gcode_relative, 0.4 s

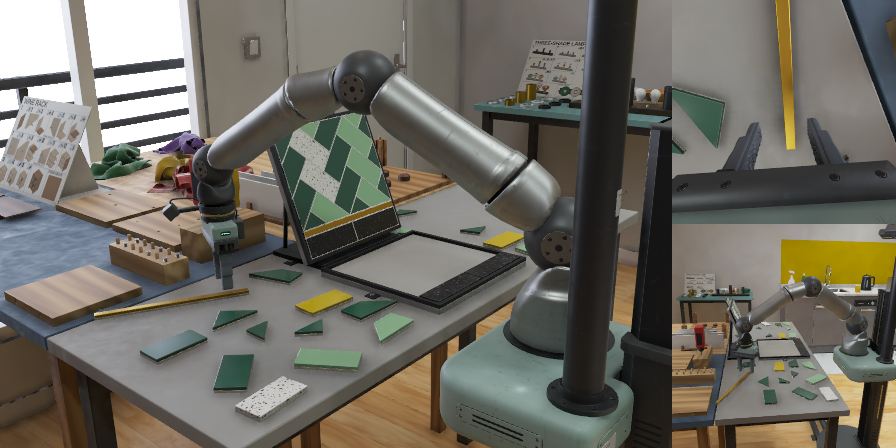R 655 156 45, -1 0 -100, 89 -46 -1, 51. Base. Camera -415 991 581, 64 -70 -31, -74 -67 -3

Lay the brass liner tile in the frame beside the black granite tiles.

G91 G1 X10.9 Y8.8 Z-5.0 A0.1 B-0.1 C-0.8 S51.2
